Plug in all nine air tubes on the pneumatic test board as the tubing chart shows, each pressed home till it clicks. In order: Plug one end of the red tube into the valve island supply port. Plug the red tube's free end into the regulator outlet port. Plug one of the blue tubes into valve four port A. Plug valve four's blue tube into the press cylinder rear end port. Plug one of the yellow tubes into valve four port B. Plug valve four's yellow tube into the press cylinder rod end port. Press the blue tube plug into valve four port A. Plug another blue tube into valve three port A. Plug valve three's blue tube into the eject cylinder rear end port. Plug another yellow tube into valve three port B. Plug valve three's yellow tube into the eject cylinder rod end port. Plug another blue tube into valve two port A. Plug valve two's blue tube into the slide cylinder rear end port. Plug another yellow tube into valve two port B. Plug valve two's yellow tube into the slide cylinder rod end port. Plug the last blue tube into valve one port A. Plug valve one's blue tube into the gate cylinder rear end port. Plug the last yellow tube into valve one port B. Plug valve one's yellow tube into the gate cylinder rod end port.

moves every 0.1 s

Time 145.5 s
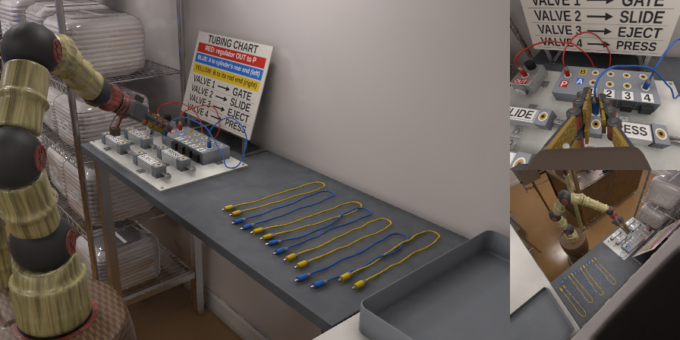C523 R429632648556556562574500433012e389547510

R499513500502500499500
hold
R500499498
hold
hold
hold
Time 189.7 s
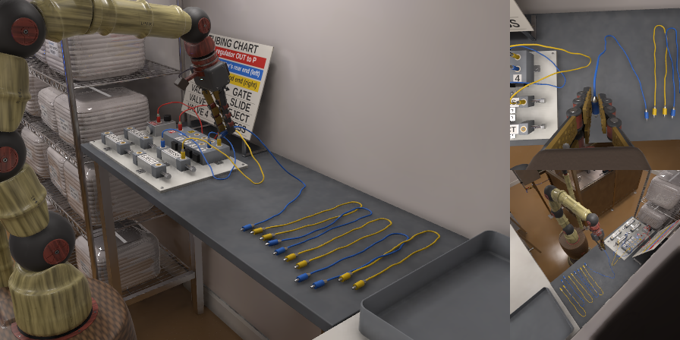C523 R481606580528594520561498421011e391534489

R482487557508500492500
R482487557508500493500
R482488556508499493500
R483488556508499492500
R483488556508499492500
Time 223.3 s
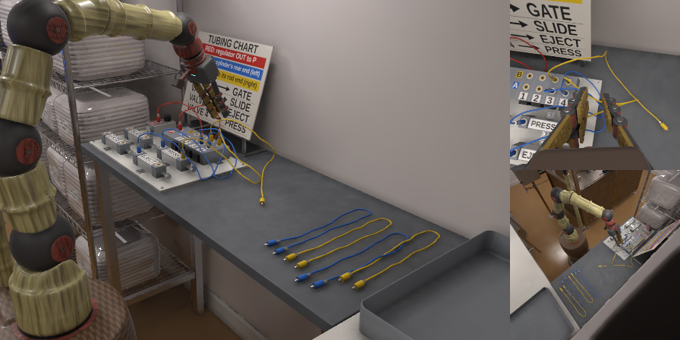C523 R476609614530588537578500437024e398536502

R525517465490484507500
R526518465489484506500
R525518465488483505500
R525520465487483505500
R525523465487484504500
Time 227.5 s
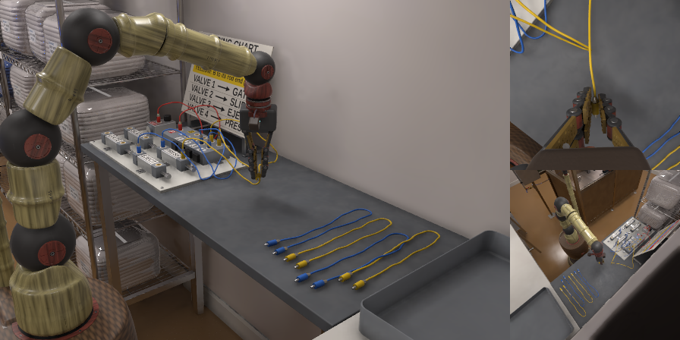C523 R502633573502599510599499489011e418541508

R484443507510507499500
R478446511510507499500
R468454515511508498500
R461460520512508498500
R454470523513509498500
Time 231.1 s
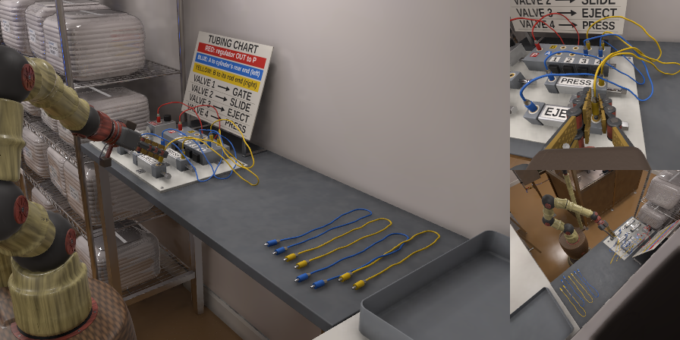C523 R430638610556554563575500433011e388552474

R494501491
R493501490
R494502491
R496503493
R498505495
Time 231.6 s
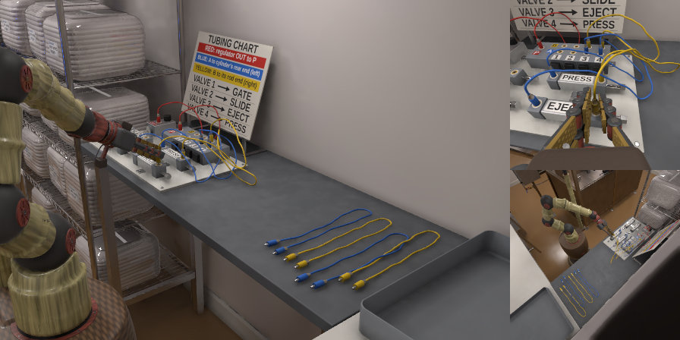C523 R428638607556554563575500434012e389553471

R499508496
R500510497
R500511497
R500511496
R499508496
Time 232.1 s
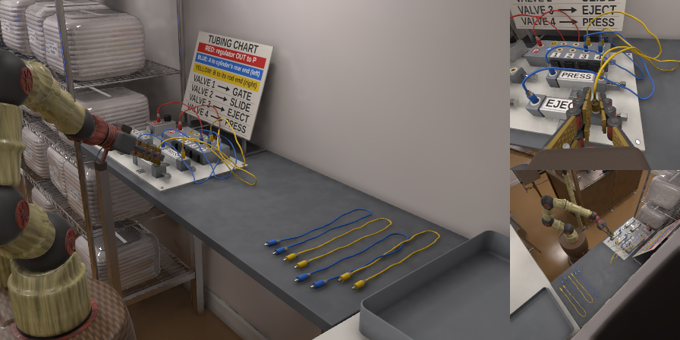C523 R428640607556554563575500434012e389553472

R499507496
hold
hold
hold
R500503498
R500500499498500501512
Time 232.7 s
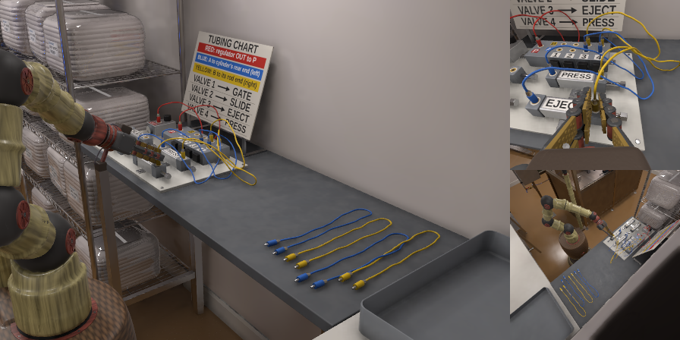C523 R428640607556554563575500434012e389553472

R500499499
hold
hold
hold
hold
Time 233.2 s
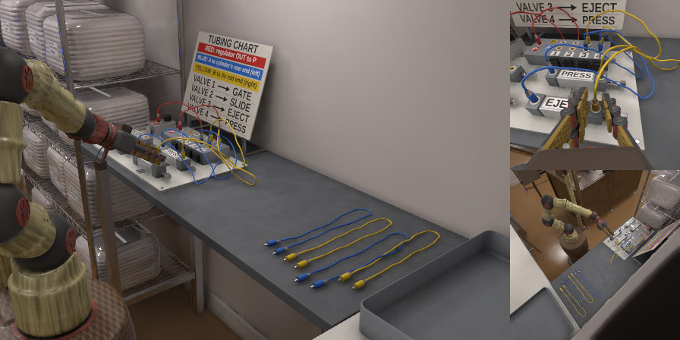C523 R428640607556555562575500434024e389553472

R499497498
R496491494
R492483490
R490469485
R491458483499500501500
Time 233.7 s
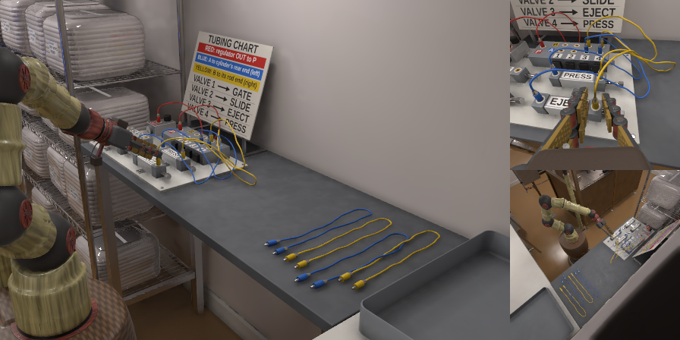C523 R425634604556555562575500434024e389551467

R494447483498500502500
R497442484497501503500
R500440483496501503500
R503441481496501503500
R512449474495501505500
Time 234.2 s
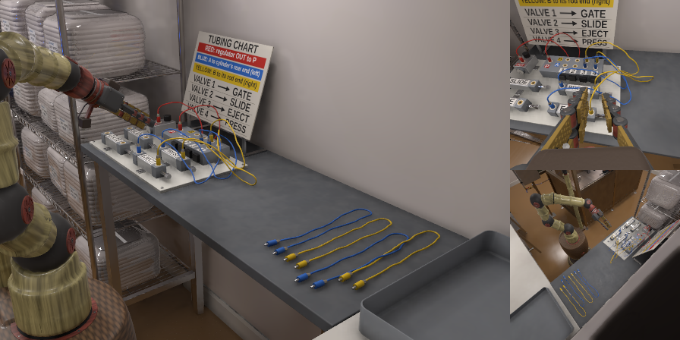C523 R424610596554559560575500433024e389546452

R523461467493502507500
R535480463491503508500
R543498461490504508500
R547511461490504509500
R547515462490504509500
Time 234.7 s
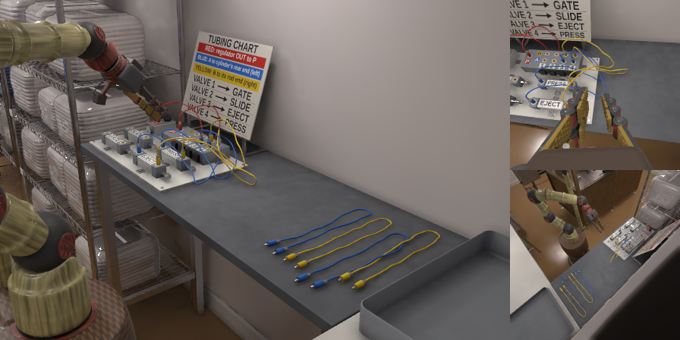C523 R441600578546575548572500431024e374544447

R547516462490504509500
R547516462490504508500
R548517461491504509500
R548518461491504509500
R548517461491504509500
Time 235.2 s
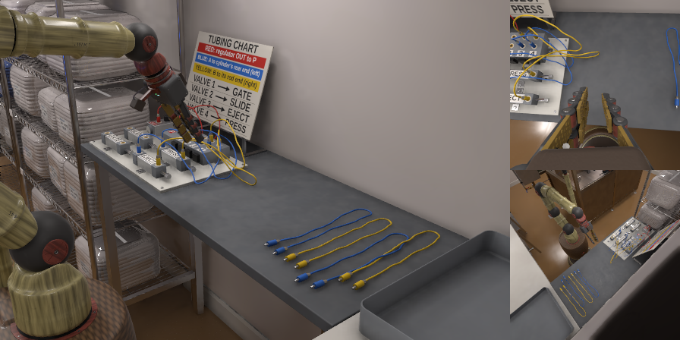C523 R463608560534588534568501427024e365540465

R547517461490504508500
R547517461490504508500
R547518461491504509500
R546519461491504509500
R546520461491504509500
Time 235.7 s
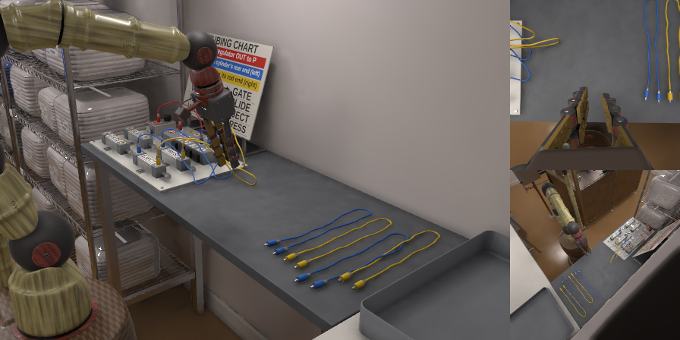C523 R484616543522595520565501424024e380535483

R544523462491504508500
R543527464492503508500
R539533466492503508500
R536539469493503507500
R530542473494502505500
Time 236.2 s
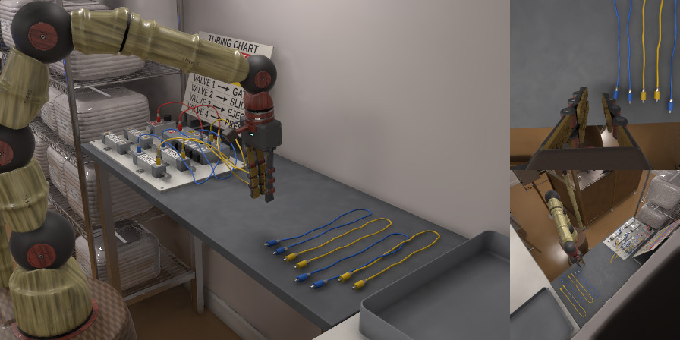C523 R505630526507600507561501420024e406536493

R525542477495502504500
R517533483496502503500
R512523489497501502500
R506511494
hold
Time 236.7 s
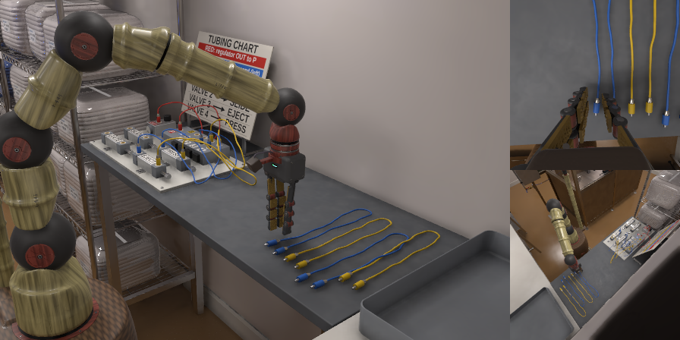C523 R515647518500600500559500419024e420541495

hold
hold
hold
R499499500
hold
R498499501
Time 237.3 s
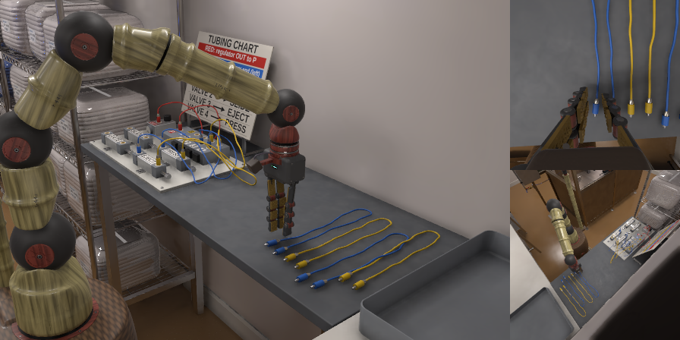C523 R515647518500600500559500419024e420541495

hold
hold
hold
R498499498500503500500
R497501496500505500500
R495504494500508500500
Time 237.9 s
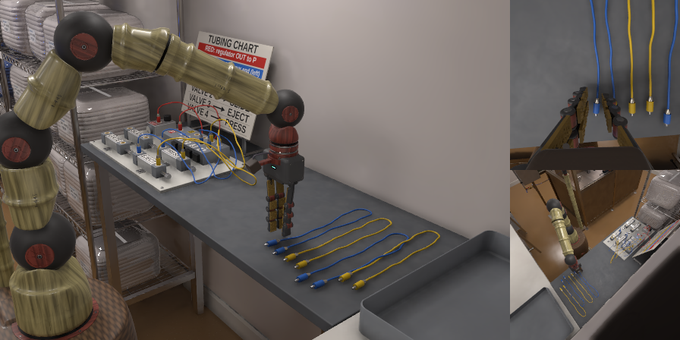C523 R515648517500600500556500417024e420541495

R494507493500510500500
R494511494500508500500
R495513496
R496509498
R498503499
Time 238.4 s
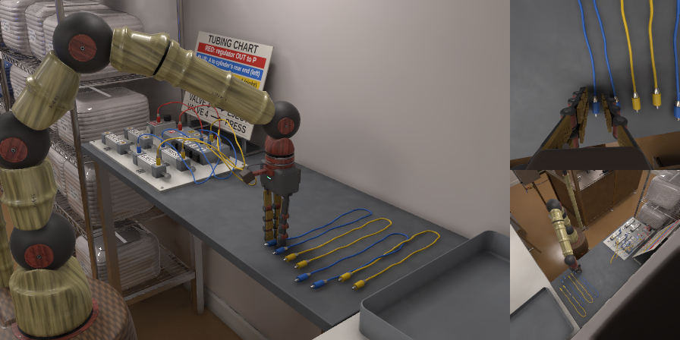C523 R513654515500600500547500412024e420541494

hold
R499498500500500500476
hold
hold
hold
hold
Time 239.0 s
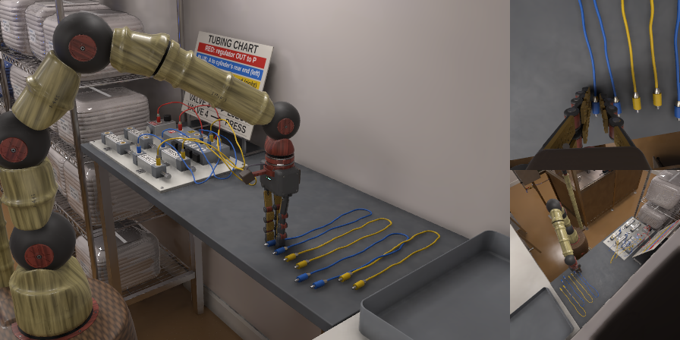C523 R513653515500600500547500412016e420541494

hold
hold
hold
hold
hold
R499491501501499499500
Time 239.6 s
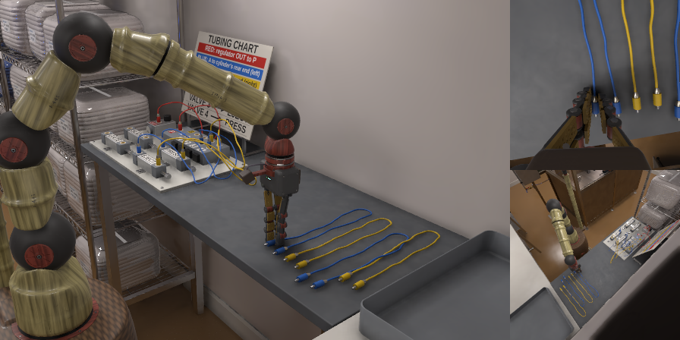C523 R513653515500600500548500412011e420541494

R498481502501499498500
R497465504502499497500
R495454506502498496500
R495445508502497496500
R494443511503497496500
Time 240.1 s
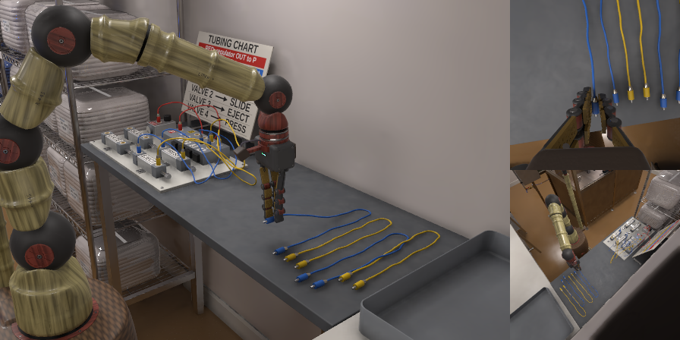C523 R511637518506600503550500414011e410537493

R492444518503497495500
R488448525504496494500
R484456535504496494500
R481465543505495494500
R478477549505495494500
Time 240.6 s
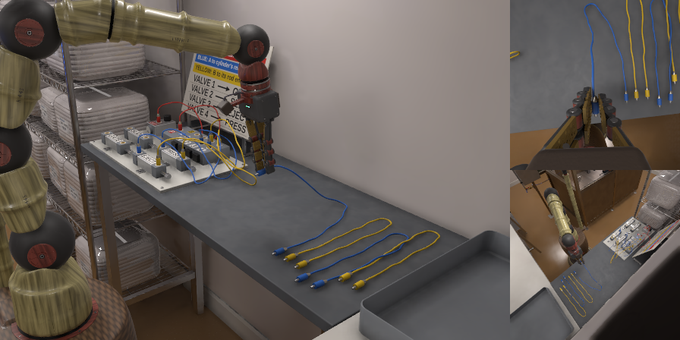C523 R505613532515598509556499417011e397534490

R477485552506495494500
R476489553506496494500
R476490554506496494500
R476490554506496494500
R477491554506495494500
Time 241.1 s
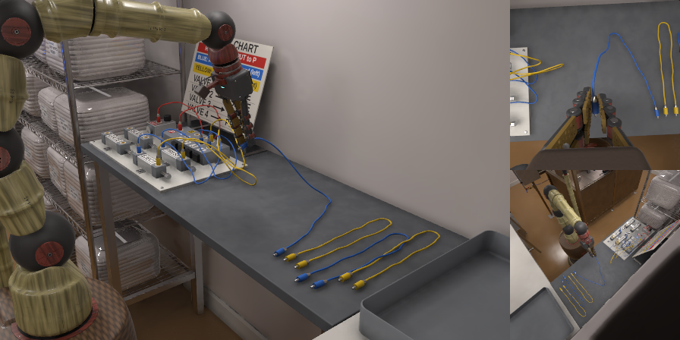C523 R494607559525595518561499421011e390534488

R477491553506495494500
R477491553506495495500
R477491554507495495500
R477491554507495494500
R476491554507496494500
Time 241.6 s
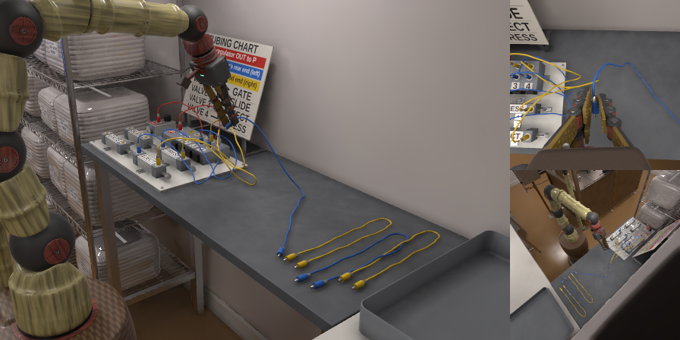C523 R482603586533590529567499426011e390534489

R476491553507496495500
R477492553507495495500
R478492553506495495500
R477492554506495495500
R477491554507495494500
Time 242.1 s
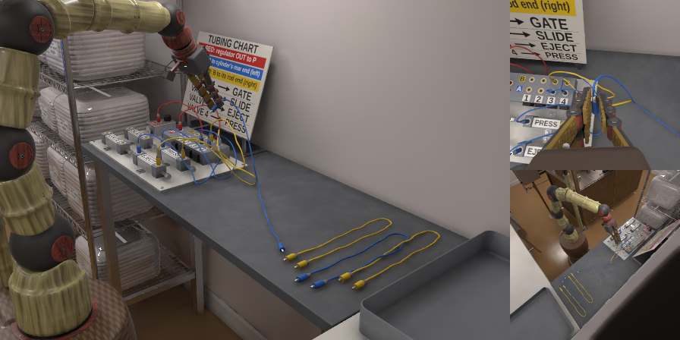C523 R471599613539583539572499431011e393534495

R476491554507495494500
R476491554508495495500
R477491554507495495500
R478493553507495495500
R477498553508495495500
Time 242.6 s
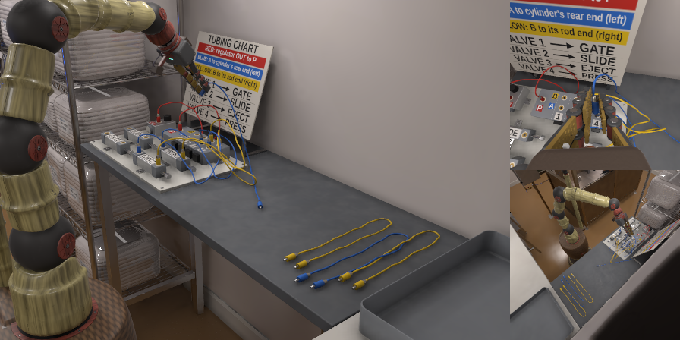C523 R461595638542576550577499436011e396536507

R478508551509494494500
R482525542509494494500
R486540530508494494500
R492552516508495495500
R496555505507496496500
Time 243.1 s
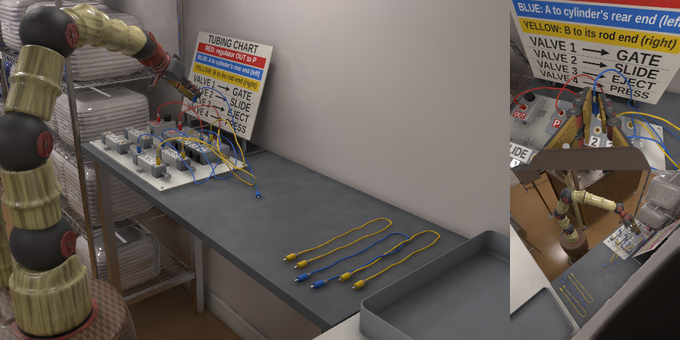C523 R452606660544564562582499443011e396541517

R499556498506496497500
R500552497505497498500
R500541497503498498500
R500528497502498499500
R500513497
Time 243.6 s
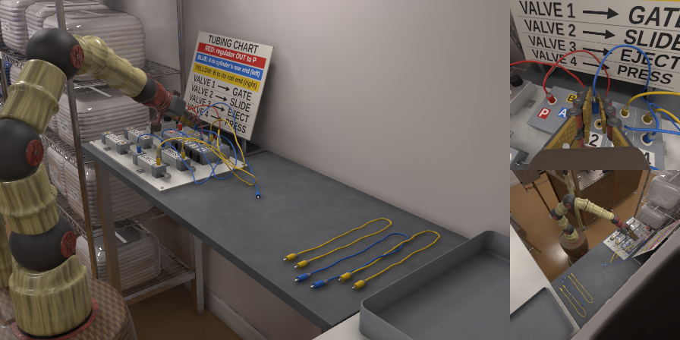C523 R451631661544556570585500447011e397552519

hold
hold
hold
hold
hold
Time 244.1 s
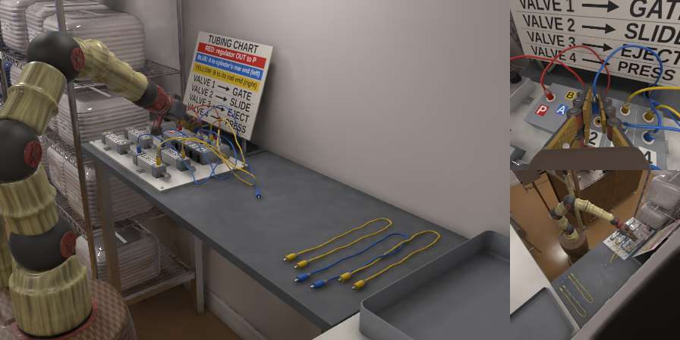C523 R451633661543556570585500448011e397553519

R500498498
R500497497
hold
R500497498
hold
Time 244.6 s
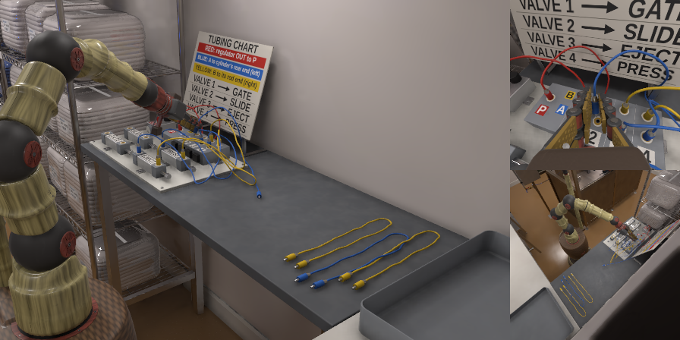C523 R451633660543556570585500448011e397553518

hold
hold
R502504499
R503509498
R502510497
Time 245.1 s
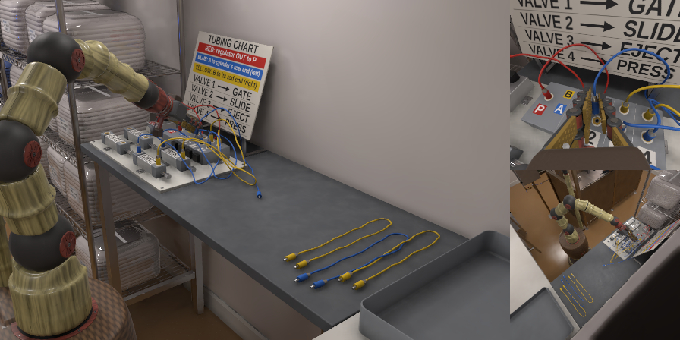C523 R452635660543557570585500447011e397554519

R499506495
R497503494
R496504493
R496504493
R497502493
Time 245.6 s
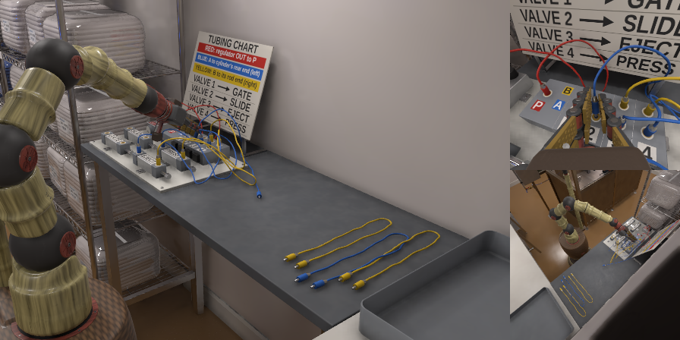C523 R451636659544555571585500448012e396556517

R496502491
R495502489
R495502489
R496503491
R498506495
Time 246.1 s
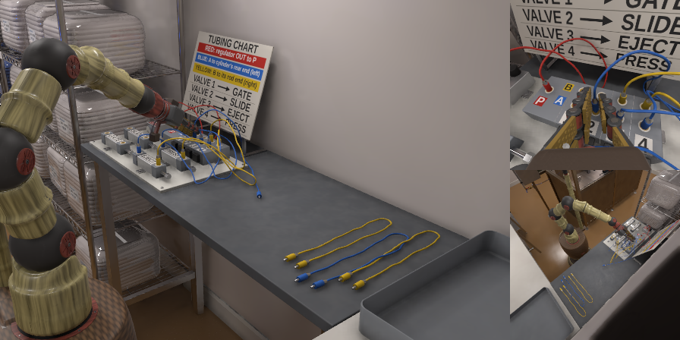C523 R450636656544555571585500448012e396556514

R499510497
R500512497
R500513497
R500513497
R499511496
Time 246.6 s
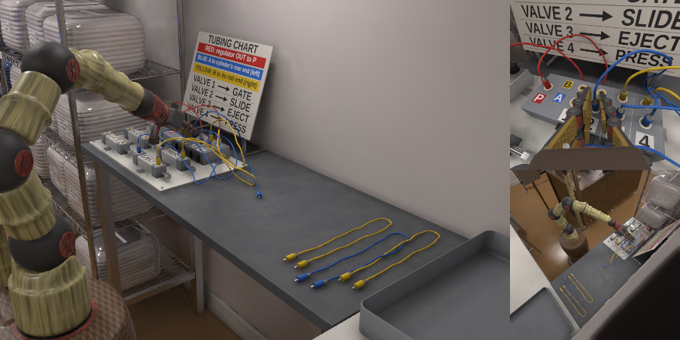C523 R450638656544555571585500448012e396558514

hold
hold
R500504497
R500500498498500500513
R500499498
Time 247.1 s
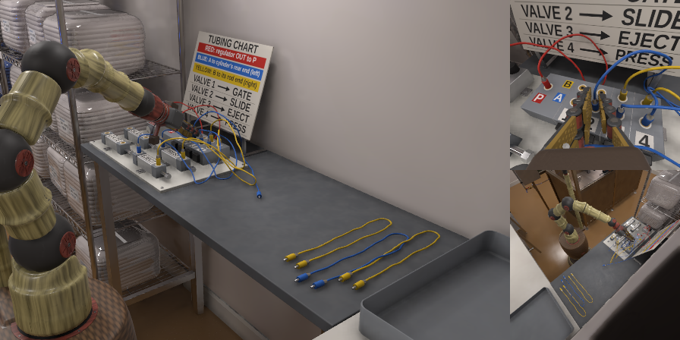C523 R450638656544555571585500448011e396557514

hold
R500499498
hold
hold
R499497498
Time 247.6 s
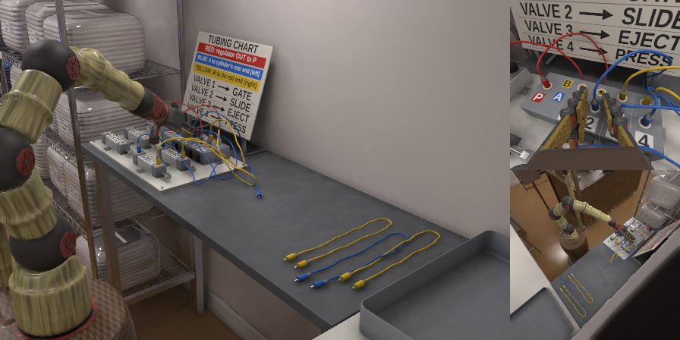C523 R450638656544556570585500448025e396556515

R497492494
R495485490
R493472484500500501500
R492461481499500501500
R495451481498500501500
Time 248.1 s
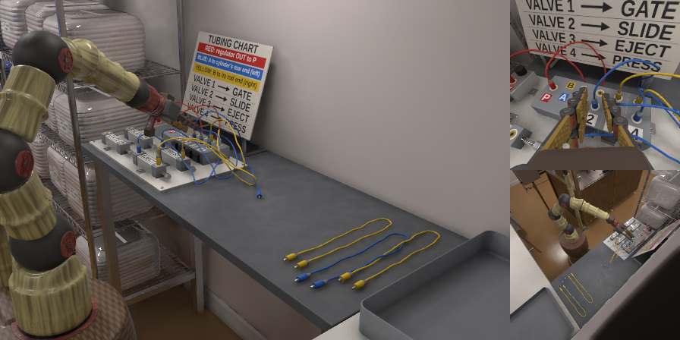C523 R447628651543556571585500448025e394550508

R498448482497501502500
R500445483496500502500
R502446481495500503500
R508451475493498504500
R516460468490495505500
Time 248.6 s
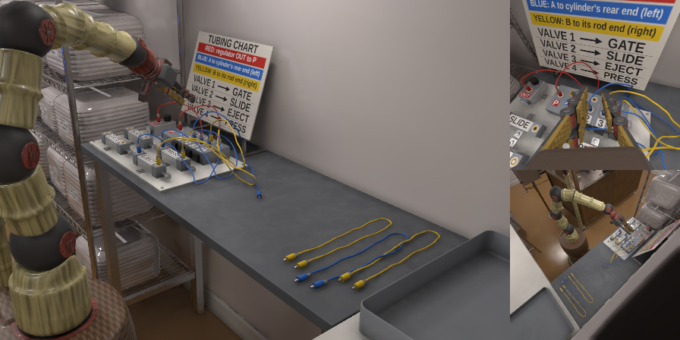C523 R448603641540563566586500448025e391536497

R525479464488492507500
R531498464486490508500
R534514465485489507500
R535520466485489506500
R536522465484489506500
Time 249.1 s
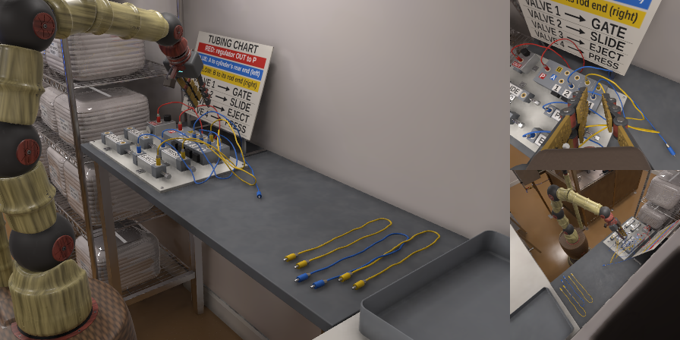C523 R462603624522580555593500463025e394533497

R536523465484489505500
R536524465484489505500
R535525465484489504500
R535525465483489503500
R535526465483489502500
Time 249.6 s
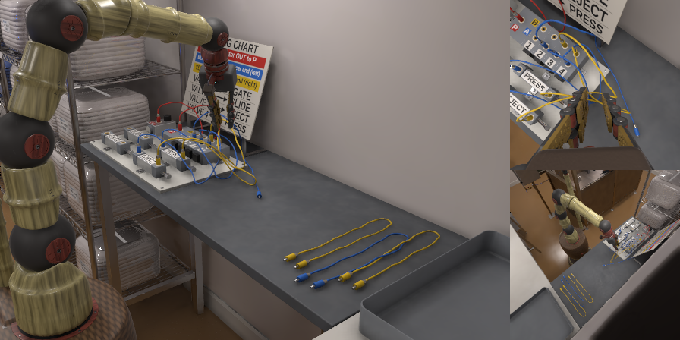C523 R479615607506594534598500482025e406535507

R534529466484490502500
R533534466484490501500
R530539468485491500500
R527542471487492500500
R524542475490493500500
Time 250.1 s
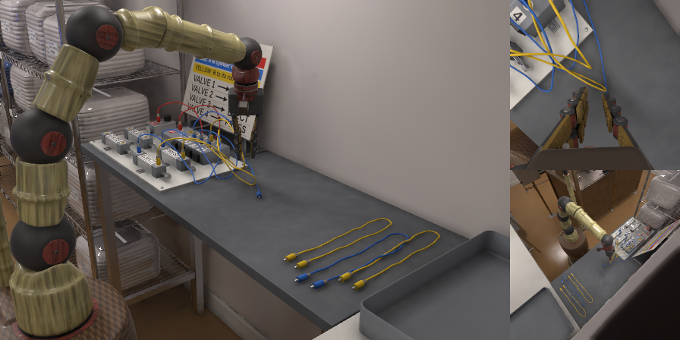C523 R495633592500599510600500499025e420541516

R520539479492494499500
R515530484494496499500
R509520488495497499500
R504509493
hold
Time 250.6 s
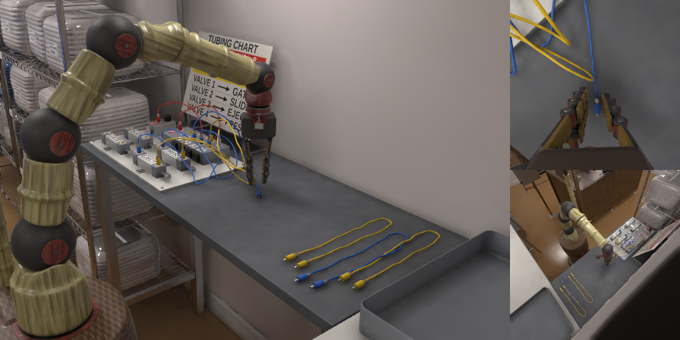C523 R502646586500600500600500506025e426545520

hold
R500498499
hold
hold
R501505496
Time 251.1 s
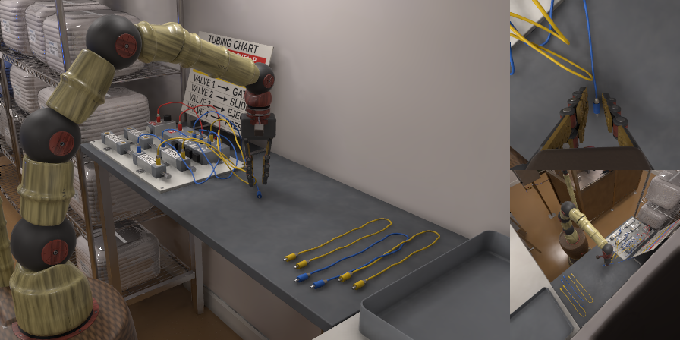C523 R502647585500600500600500506025e426545520

R501511493
R501516490
R501514490
R501509492
hold
